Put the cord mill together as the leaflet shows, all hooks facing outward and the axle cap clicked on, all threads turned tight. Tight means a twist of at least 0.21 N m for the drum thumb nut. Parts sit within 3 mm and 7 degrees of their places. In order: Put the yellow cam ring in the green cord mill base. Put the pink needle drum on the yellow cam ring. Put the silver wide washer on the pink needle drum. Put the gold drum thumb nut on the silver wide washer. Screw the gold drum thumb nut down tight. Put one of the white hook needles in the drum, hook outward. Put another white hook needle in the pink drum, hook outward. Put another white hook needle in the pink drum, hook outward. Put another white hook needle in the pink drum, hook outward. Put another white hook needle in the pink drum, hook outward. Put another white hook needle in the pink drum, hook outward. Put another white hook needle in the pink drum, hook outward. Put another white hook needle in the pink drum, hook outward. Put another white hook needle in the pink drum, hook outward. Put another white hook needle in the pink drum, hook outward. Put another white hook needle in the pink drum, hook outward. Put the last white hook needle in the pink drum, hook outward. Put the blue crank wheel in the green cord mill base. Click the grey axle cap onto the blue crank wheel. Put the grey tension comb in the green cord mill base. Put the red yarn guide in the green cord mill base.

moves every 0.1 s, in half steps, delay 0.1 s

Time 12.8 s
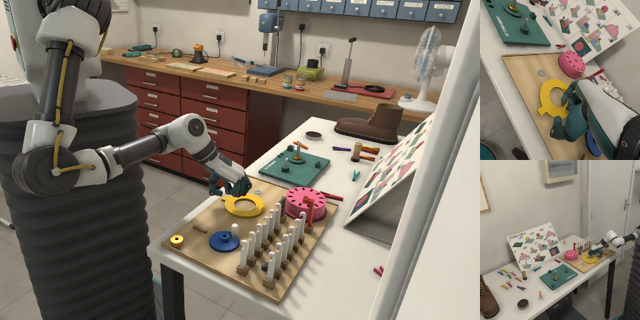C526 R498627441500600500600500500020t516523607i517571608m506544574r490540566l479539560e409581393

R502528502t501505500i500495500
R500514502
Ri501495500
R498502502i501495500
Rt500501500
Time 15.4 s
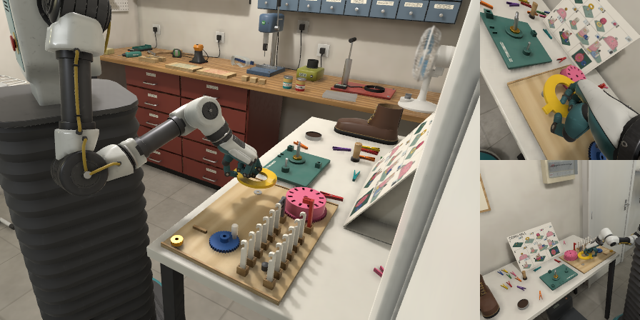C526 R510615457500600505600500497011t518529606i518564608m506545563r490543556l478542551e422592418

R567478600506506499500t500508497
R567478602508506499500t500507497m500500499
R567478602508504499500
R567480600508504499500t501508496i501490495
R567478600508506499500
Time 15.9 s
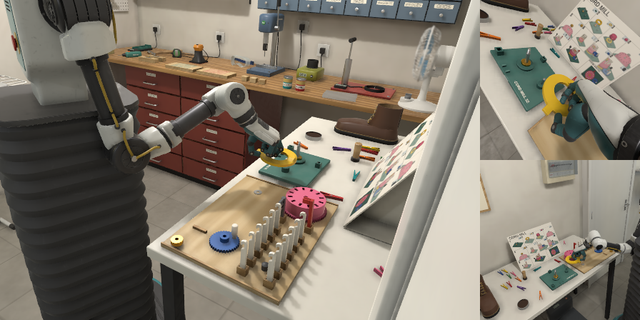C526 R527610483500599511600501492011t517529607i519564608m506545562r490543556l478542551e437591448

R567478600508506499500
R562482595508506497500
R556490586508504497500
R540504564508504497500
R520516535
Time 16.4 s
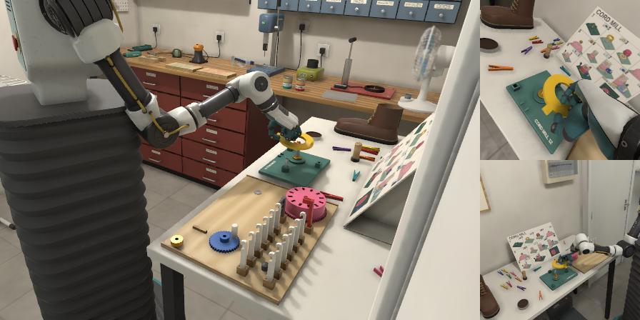C526 R543607506501598517599501488011t518529607i518564608m506545562r490543556l478542551e450582466

R504520509
hold
R498500498500500500500t500505498i501493497
Rt500502499i500495498
Rm500500501
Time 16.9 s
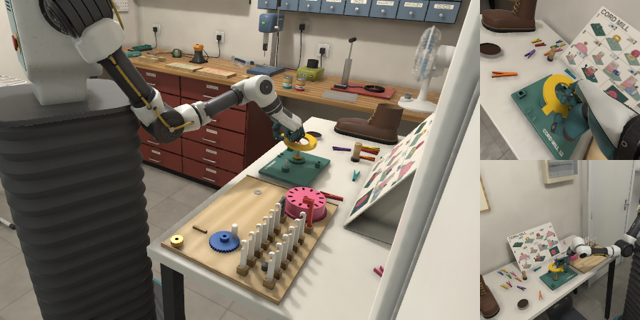C526 R545611509502598519599501487011t518529607i518564608m506545562r490543556l478542551e450581467

hold
hold
R496496499
R495494495
Rt500503498
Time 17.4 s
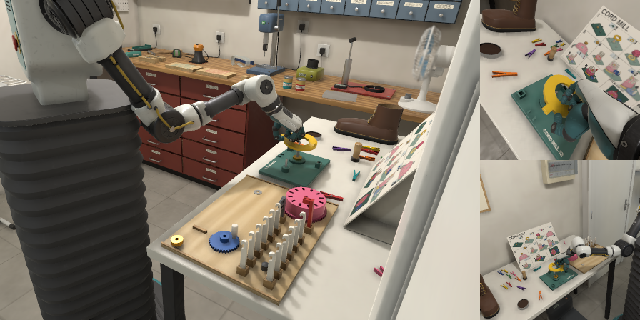C526 R545611509502598519599501487011t518529607i518564608m506545563r490543556l478542551e450581466

Ri501494497
R496496501t500504498
hold
Rm500500499
R496502501506500497500
R496510503511502494500
R496528501511502494500
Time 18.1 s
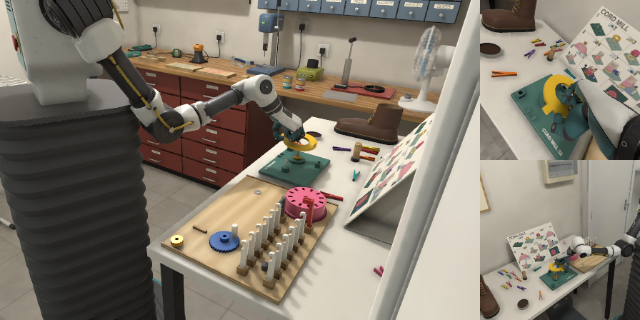C526 R545611508503598521599500487011t518529607i518564608m506545562r490543556l478542551e449583465

R496548501507502495500
R498562500
R498562500
R498546500
R496532501i501493497
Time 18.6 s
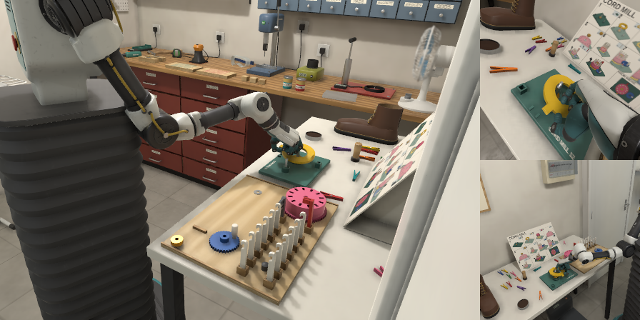C526 R545624509506597525599498486011t518529607i518564608m506545562r490543556l478542551e447584462

R496516501t500502499i501497499
R498506500500500500500t500499500i500501500
R498500500t500497500i500502500
Rt499495501i499504500
Rt499495501i499504500
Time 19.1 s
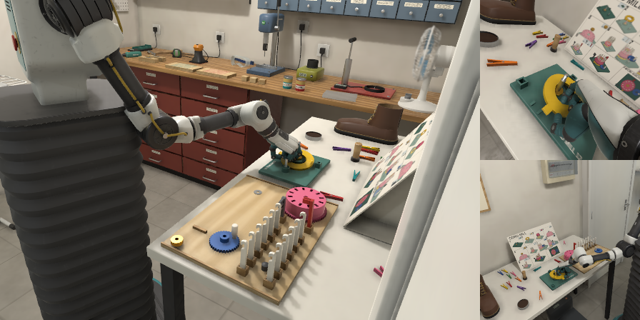C526 R545628509506597525599498486014t518527607i518566608m506545562r490543556l478542551e447584462

Rt499498500i499504500m500499502r500499502l500499501
Rt500500499m500499506l501498503
Rr500498506l501498505
Rm500500506r500499504
R496492501m500500506
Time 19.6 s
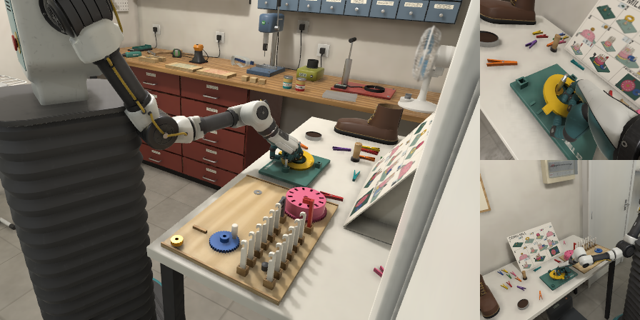C526 R545628509506597525599498486018t517524607i517570608m506544568r490541560l479540555e447584462

R496480501m500500505r500500502l500500502
R496466503m500500504r500500502
R496456503r500500502l500500502
R496458503r500500502l500500502
R496474501r500500502
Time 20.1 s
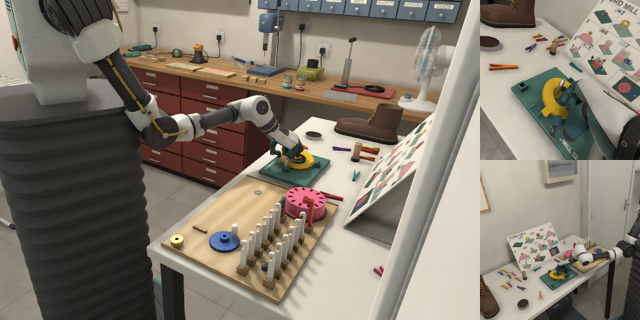C526 R545622509506597525599498486018t517524606i517570608m506543574r490541564l478539558e447584463

R496488501
Rr500499501l501500501
hold
R498496500
R498488500
R498472500
R498462500
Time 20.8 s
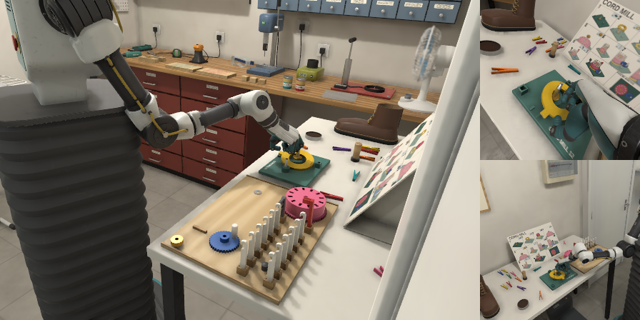C526 R545619509506597525599498486018t517524606i517570608m506544574r490540566l479539560e447584463

R498458500
R496468501
hold
R496494501
hold
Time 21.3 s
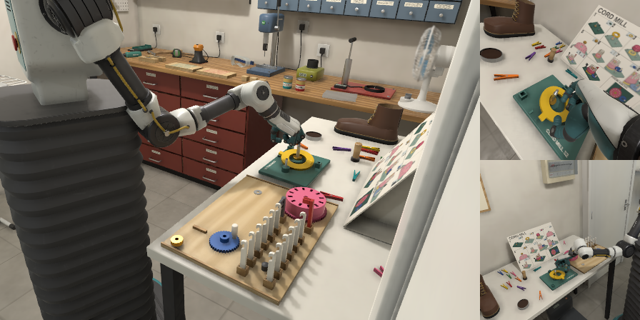C526 R544613509506597525599498486018t517524606i517570608m506544574r490540566l479539560e447583464

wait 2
Rt500495506i499509504m500501506r500500502
Rt501478514i500529507m498515526r499503518l500499507
Rt500459512i501548503m497550540r497529544l498508531
Rt498450497i504544497m498572530r494569543l494543544
Rt497462488i505530492m500567509r499581522l488579522
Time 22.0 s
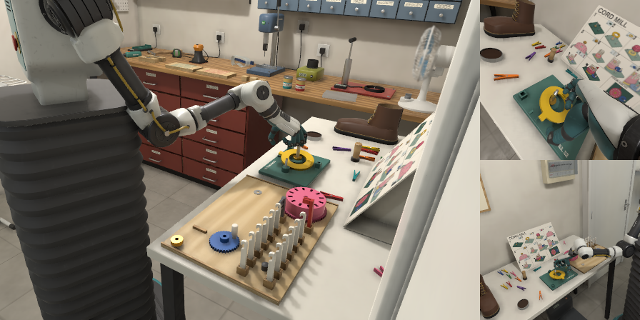C526 R544613509505597525599498486096t517485620i517616614m503587616r487566610l477547592e447583464

Rt498479486i504514493m501539494r501563496l492577493
Rm500519493l496542482
Rt500497497m500509496r501511493l502511491
R500496500500496500500t500503504i500493506m500496506r500493506l503495505
R506496501497486496500t500511509i500488510m500489509r500489509
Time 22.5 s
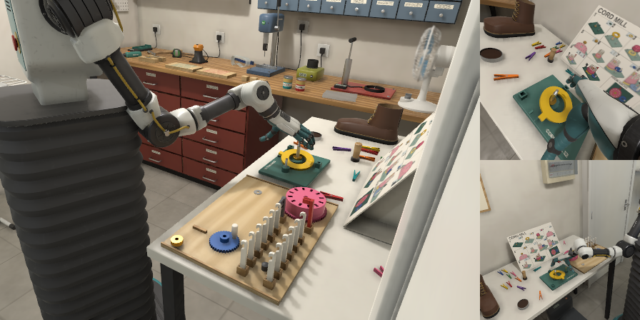C526 R545613509505597525599498487096t515465608i521628608m504629610r488628607l470620590e448583464

R514494501497472492500t500512509i500489509m500487509r500489509
R525492502494454491500t500511507i500490507m500494504l501495504
R535490500494440487500i500495504m500495504r500496503
R540494499491432485500t500503502i500498501m500500501
R536504500494438487500t500497498i500498501m500498501
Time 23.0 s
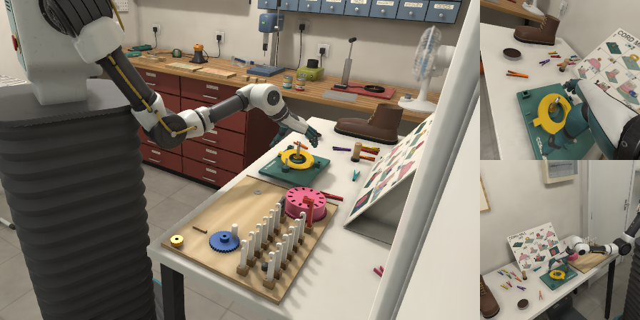C526 R552612509504598522596490527096t515479618i521615619m504616620r488616617l472612596e455582457

R522516500496458491500
R508522501499480496500t500501501i500499501m500498501
R498516500500494498500t500504502i500499501
Rt500510504i500495502m500497501
Rt500501500i500500499m500500501
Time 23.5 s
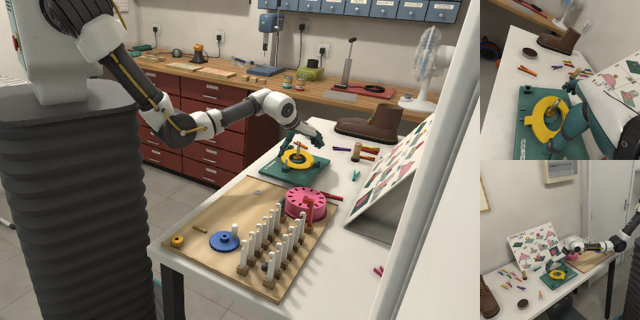C526 R555616509504598520588487546096t515481619i521612620m504614621r488615617l472612596e460581454

R498496500500500500500i500501500m500501500
Ri500503499
R498502498
R495510497500498502500
R493520495
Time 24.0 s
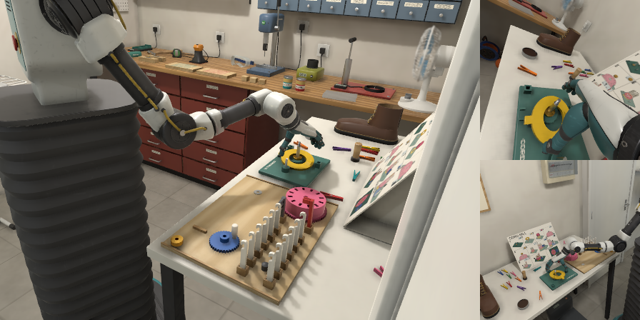C526 R555617509503598520588487546096t515480618i521613620m504615621r488615617l472612596e460581454

R495530497
R496532499
R498524502t500501501i500499501m500498501r500498501l500498502
R498512502t500511506i500489506m500487505r499487504l500489508
Ri500488506m500487504l500490507
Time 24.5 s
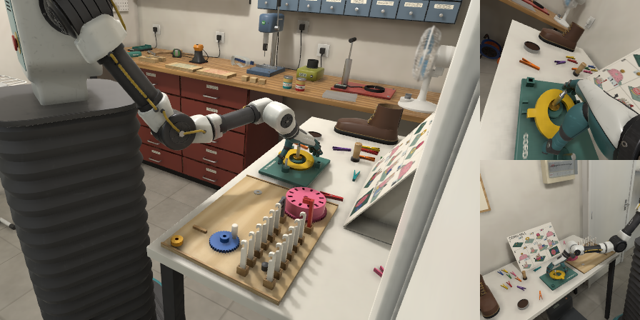C526 R555624508503598521588488546096t515482620i521612621m504611623r488611619l472609599e460581454

R496498501t500512505i500485504m500488503r500490503l500490506
Rt500503501i500498501m500502500r500497501l500498501
Rt500508502m500502499
Rt500513503i499498501m500501500
Ri499494502m500497500
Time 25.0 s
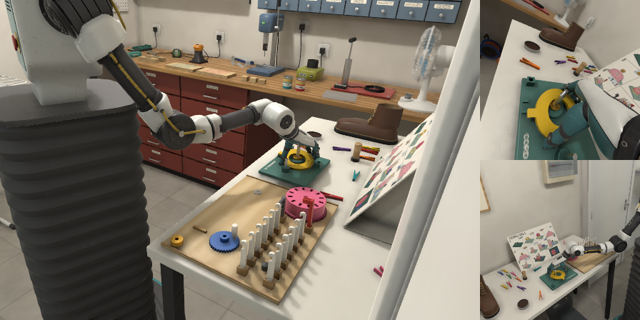C526 R555624508503598521588488546096t515486622i521608623m504608624r487603621l472602604e459581454

R498498500t500514504i499489503m500492502r500497501l500497502
hold
Ri500490503
Ri500493502m501495501
hold
R499496504496500501500
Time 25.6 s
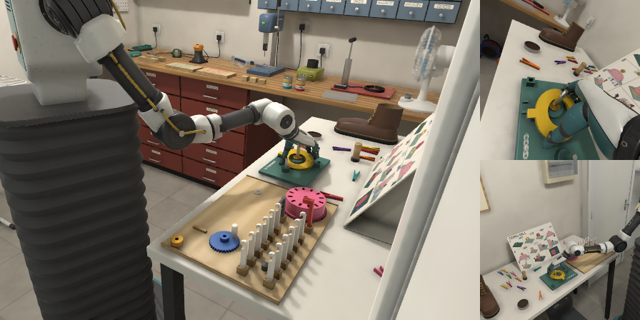C526 R555624508503598521588488546096t515486622i521606624m504606625r487602622l472599605e459581454

R500494510490500502500
R502494522480500504500
R503494528474502505500
R501496528476502504500
R502494520482502501500
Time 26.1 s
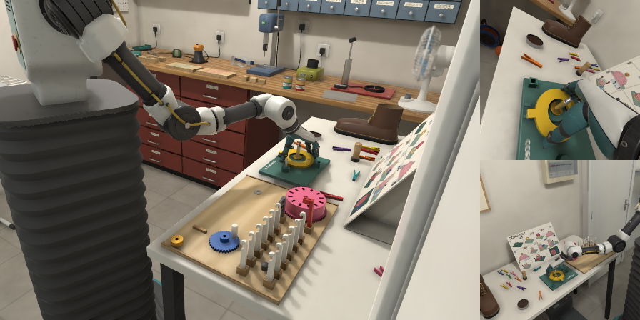C526 R556624513500600506588498547096t515486622i522606624m504606625r487602622l472598605e463576464

R500494510490500500500t498515504r501498500
hold
hold
hold
hold
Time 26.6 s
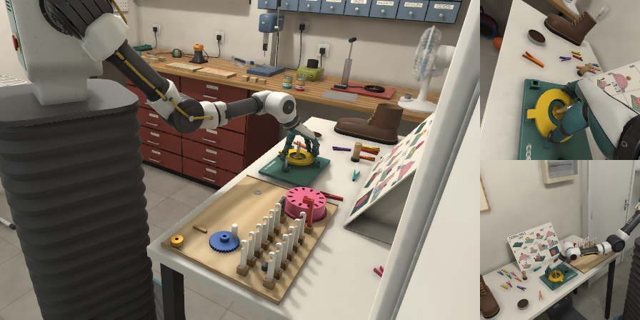C526 R556624513499600501588500547096t514486622i522606624m504607625r488603621l472598605e463574466

R496502503498502500500t501515504i498493502r500497501
R496506503498502498500
R496508503498502498500
R498506500
hold
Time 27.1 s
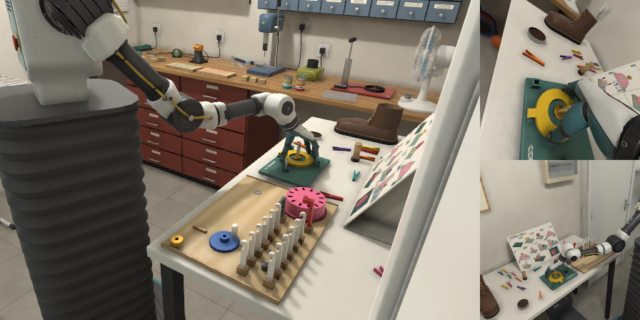C526 R556626514500600500589500546096t515486622i521606624m504606625r487602622l472598605e463574467

hold
hold
R496492501
R496488501
R496484501t499515504i500492503r501498500
R498484500
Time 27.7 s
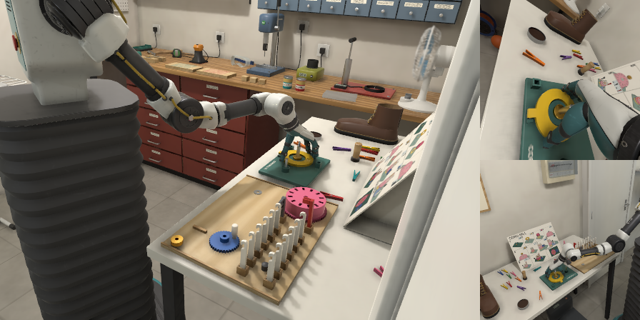C526 R556625514500600500589500546096t515486622i521606624m504607625r487602622l472598605e463574467

hold
R498492500
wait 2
R498500498
R498506498502500500500
R498508498
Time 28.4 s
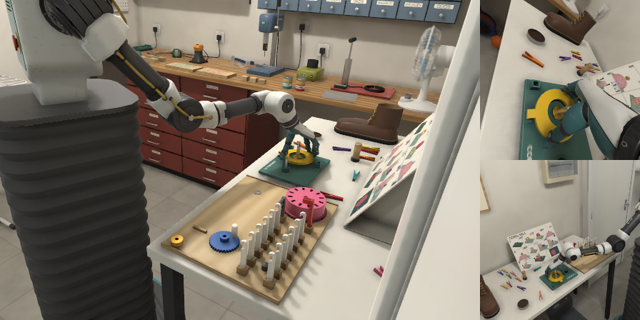C526 R556624514500600500589500546096t515486622i521606624m504606625r488602621l472598605e463574467

R498506500
hold
hold
hold
R496498501t499511503i499495501m500496500
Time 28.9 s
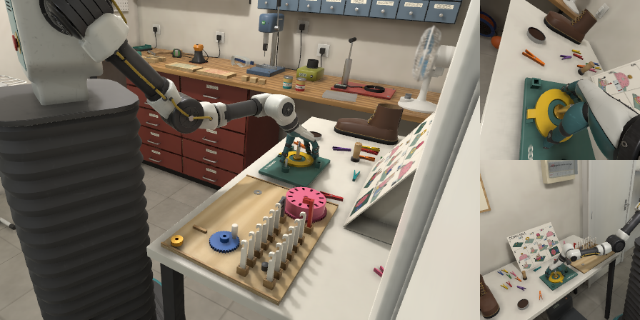C526 R556626514500600501589500546096t515486622i521606624m504606625r488602621l472598605e463574467

Rt500504501i500498500m500499500r500499500
Rt500499500i500501500m500501500r500501500l500501500
R498498500t500497499i500504498m500503498r500503500l500503499
Rt500495498i500505497m500505497r500504500l500504498
Rt500493496i500507496m500508495r500512495l501509494
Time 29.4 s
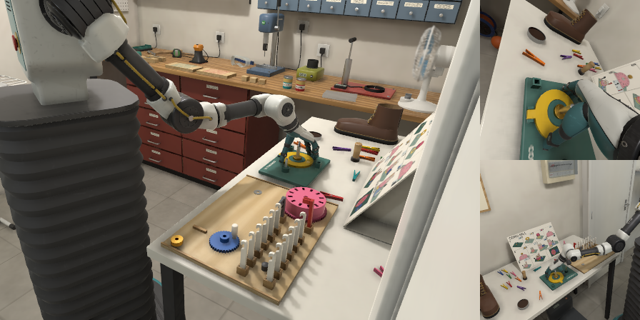C526 R556626514500600501589500546096t515482621i521609622m504609623r488605621l472601604e463574467

Rt500496497i500505497m500505497r500510496l501508495
Rm500503499
Rr500502499
R496492499l499504497
R496480499t500501499l499504497
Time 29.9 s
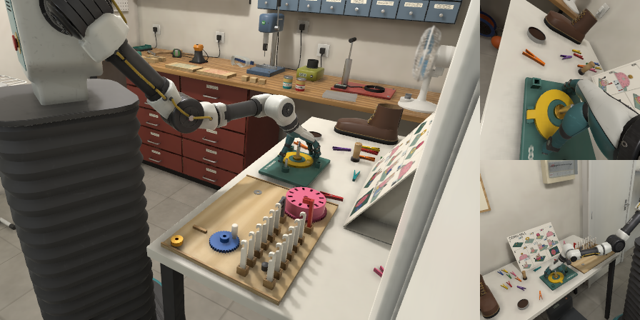C526 R556626514500600501589500546096t515479618i521614619m504615621r487615617l473609599e463574467

R498460498t500499499i500502499m500501499r500501499
R497434496
R496428476500500502500l500503498
R493450436
R490476398498498502500
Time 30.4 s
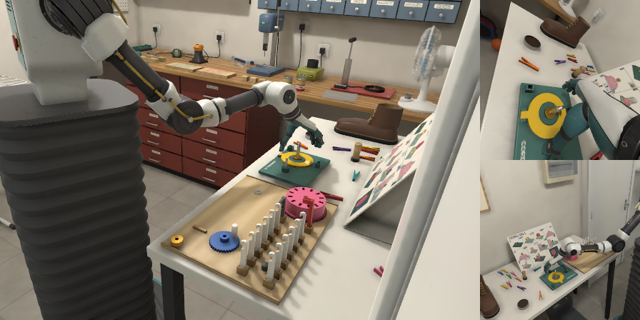C526 R556614508500600501589500546096t515478618i522616619m504616620r487616616l472612596e463576462

R486492378
R486492378498498502500
R486494378
R489492382496498503500
R489492380
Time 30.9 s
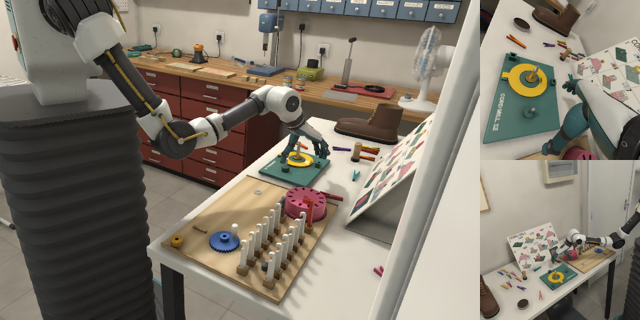C526 R553613478498600499588502547096t515478618i522616619m504616620r487616616l472613596e462582434

R487492380499498504500
R486492378
R488494384498498502500
R489500394498500502500
R492510418498500502500
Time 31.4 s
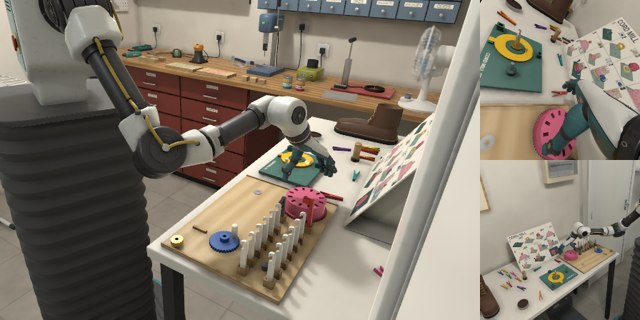C526 R550612449496600498588504548096t515478618i522616619m504616620r487616616l472613596e461573400

R494520452
R497522484
R498514498
hold
hold
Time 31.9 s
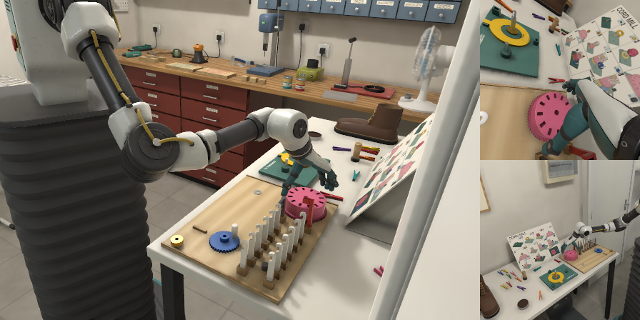C526 R549616442496600498588505548096t515478618i521616619m504616620r487616616l472613596e459570394

hold
R502504500
R502514498498500502500
R502526500
R500532500
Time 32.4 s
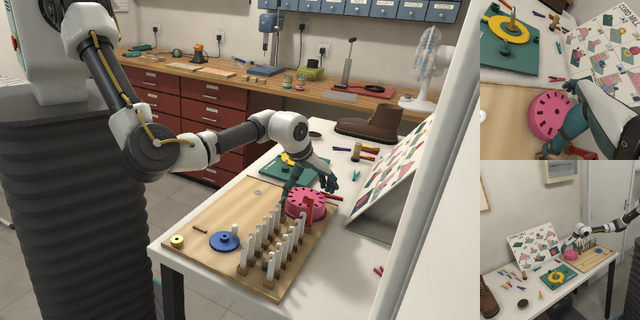C526 R550619442494600497588506548096t515478618i521616619m504616620r487616616l472613596e459571396

R498530502
R498520502t500505503i500494504m500494504r500494504l500494504
R498510502t500512506i500488506m500488505r500488505l500490507
R498504500i500487506m500488505r500488505l500490507
Rt500511504i500498500m500488502r500489502l500491506
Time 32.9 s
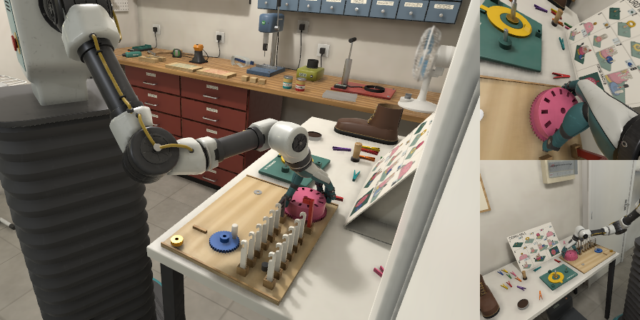C526 R550624442495600497588506548096t514483621i522609623m504606624r487606621l472604602e458574398

Rt501499499i499500500m500490501r500487501l500492504
R498500500t501510503i499495502m500497501r500498500l500498501
R498498500t500519505i499490504m500495502
Rt499530506i500487504m500495501r500504500
R498496500t499528505i500488503m500493500r500498500
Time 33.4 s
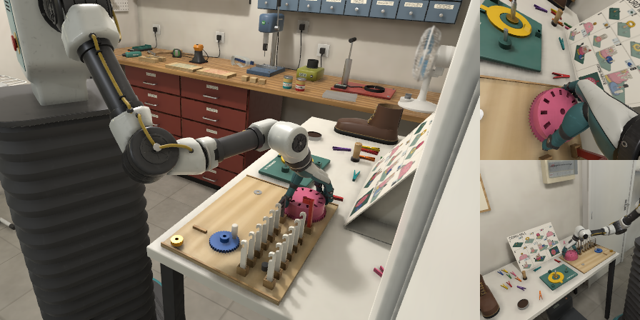C526 R550624442495600497588506548096t515484622i521609623m504604625r487601622l472600605e458573398

R498496500
R500494502i500487504m500491501
R500492502t499524504
hold
R498492502
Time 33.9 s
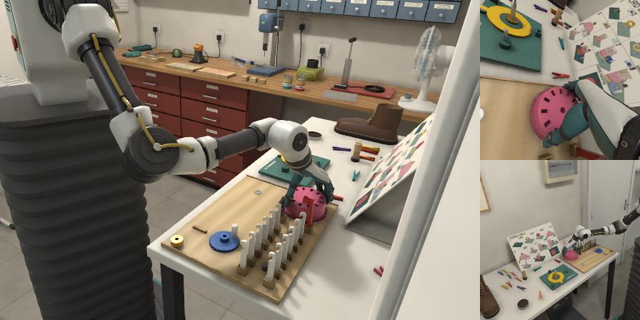C526 R550624442494600497588507548096t515487622i521610622m504606625r487602621l472600605e459573398

hold
hold
hold
Rt499523504i499484504m501489501
hold
hold
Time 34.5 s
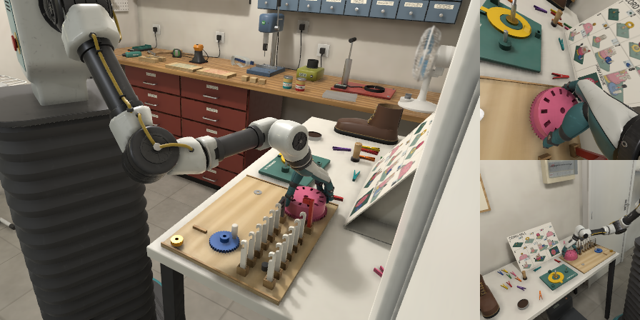C526 R550623442494600497588506548096t515486622i521608623m504606625r487601621l472600605e458573398

R498496502
Rt498523504i500488504m500489501r501497501
hold
hold
R498486502i499486504r501495501
R498474502
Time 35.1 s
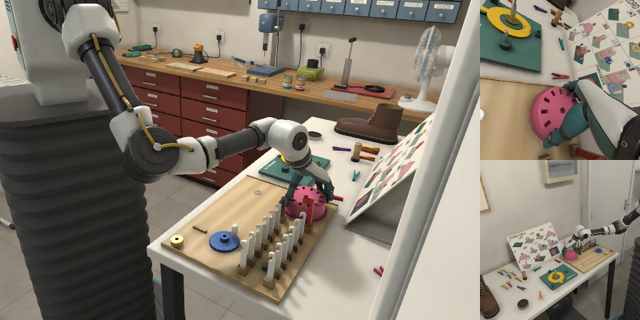C526 R550623442494600497588506548096t514486622i521609622m504606625r488601621l472600605e459573398

R498456502
R499446508
R503444542
R504452581
R507462606
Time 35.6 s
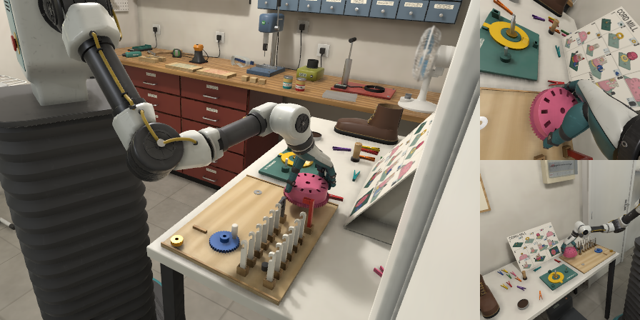C526 R551612449495600497588506548096t514486622i521608623m504606625r488601622l472600605e462573402

R508466612
R508468614
R506466615
R506466613500502498500
R506466611
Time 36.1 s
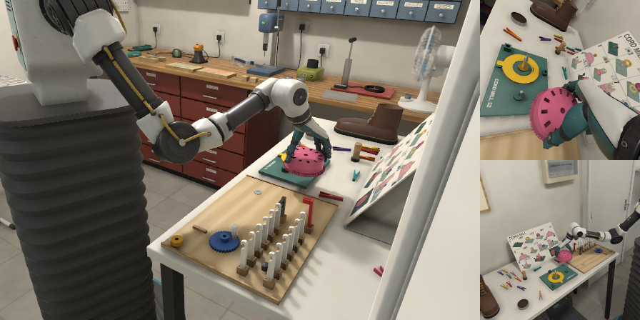C526 R553605477494600497588506547096t514486622i521608623m504606625r488601622l472600605e466579435

R506468611
R506466611
R506466611
R507470606
R504488591t499522504i500486504m499490501r500496501
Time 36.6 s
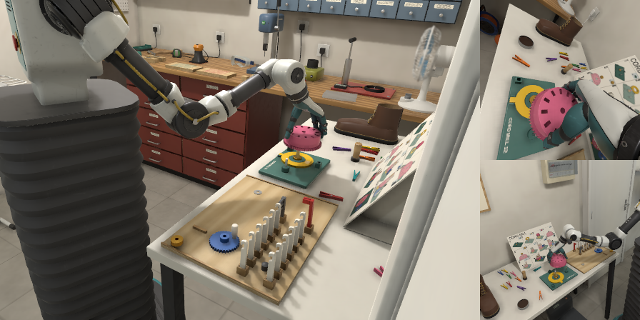C526 R556598505495600497588506547096t514486622i521608623m504606625r488601622l472600605e468572463

R502508567500502500500
R498522535
R498522513
R498514500502500498500
hold
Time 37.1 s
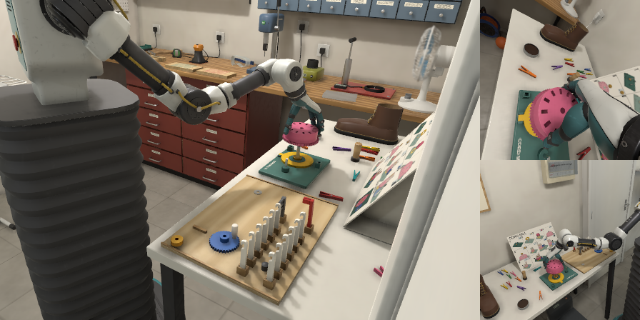C526 R556602514495600497588506546096t514486622i521608623m504606625r487601622l472600605e468569469

hold
R496494501
hold
R494500501498500500500
R494506499496500503500
R494514499494500503500
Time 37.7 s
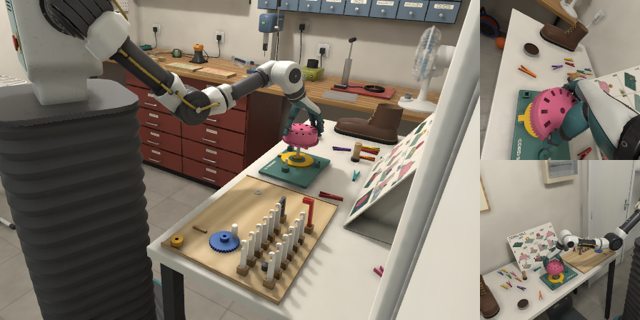C526 R556603514494600496588507546096t514486622i521608623m504606625r487601622l472600605e467569469

R496518499
R496518501
R496514501
R498508500
R498508500
